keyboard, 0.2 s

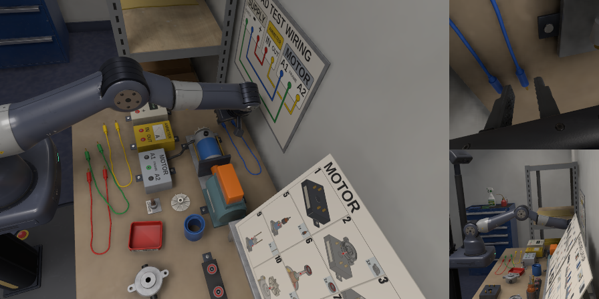R 85 730 667, -19 90 39, -90 0 -43, 30. Base. Camera 765, 9 80 59, 99 -12 0

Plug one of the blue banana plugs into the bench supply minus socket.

> f5 x5
